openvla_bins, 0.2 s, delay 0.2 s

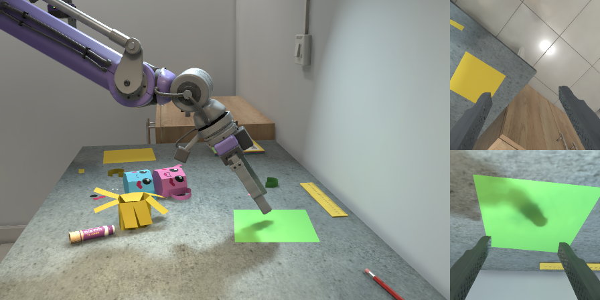R 70 89 835, 53 82 21, 0 -25 97, 80. L -475 -290 1327, 0 97 25, -80 -15 58, 80. Camera 354, 0 -97 -25

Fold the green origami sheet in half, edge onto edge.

137 140 135 128 128 128 255 128 128 128 128 128 128 255
